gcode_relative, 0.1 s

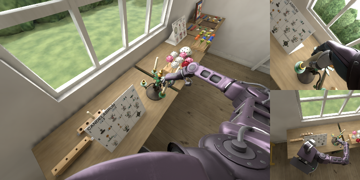R 482 -308 298, -2 6 -100, 55 84 4, 17, tips 12 23 105, 19 53 106, 3 52 105, -8 34 56, -18 33 50. Base. Camera 122 -18 832, 56 -11 -82, -19 -98 0

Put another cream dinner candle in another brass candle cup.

G91 G1 X0.1 Y-0.1 Z12.0 A0.0 B0.0 C0.0 S39.0
M100 (thumb) 0.4 -3.5 -0.3
M100 (index) -0.1 4.1 -0.5
M100 (middle) 0.5 4.5 -0.1
